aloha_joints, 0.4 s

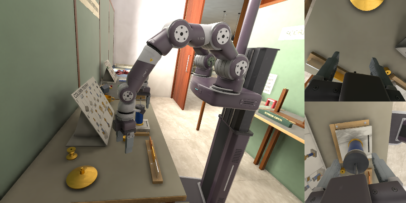R joints -28 40 34 72 0 34 104, 453 23 156, 0 0 -100, -97 -24 0, 78. L joints 19 49 33 68 0 29 18, 483 333 100, 0 0 -100, 60 -80 0, 76. Torso joints 830. Base. Camera 390 859 484, -1 -94 -33, -99 -3 11
[0.330, 0.860, 0.575, 1.195, 0.007, 0.514, 0.312, 0.80, -0.495, 0.701, 0.586, 1.261, -0.001, 0.593, 1.821, 0.83, 0.830, 0.000, 0.000, 0.000]

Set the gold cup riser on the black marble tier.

[0.330, 0.860, 0.575, 1.195, 0.007, 0.514, 0.313, 0.80, -0.480, 0.615, 0.575, 1.313, -0.003, 0.635, 1.791, 0.83, 0.830, 0.000, 0.000, 0.000]
